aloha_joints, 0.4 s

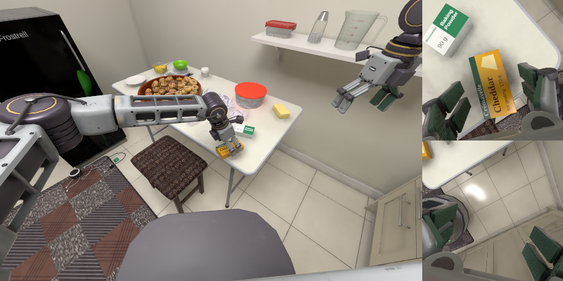R joints -7 110 19 105 111 -94 20, 486 -486 281, 0 0 -100, 0 -100 0, 112. L joints 90 16 -101 89 -93 59 -171, 578 -129 53, 15 -32 -94, -91 -42 0, 90. Torso joints 195. Camera 117 -19 565, 69 -5 -72, -8 -100 -1
[1.578, 0.271, -1.759, 1.549, -1.625, 1.021, -2.979, 0.80, -0.130, 1.921, 0.325, 1.832, 1.939, -1.642, 0.354, 1.00, 0.195]

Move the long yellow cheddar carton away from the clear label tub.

[1.623, 0.256, -1.821, 1.539, -1.576, 0.968, -2.982, 0.80, -0.127, 1.923, 0.321, 1.832, 1.941, -1.641, 0.354, 1.00, 0.195]
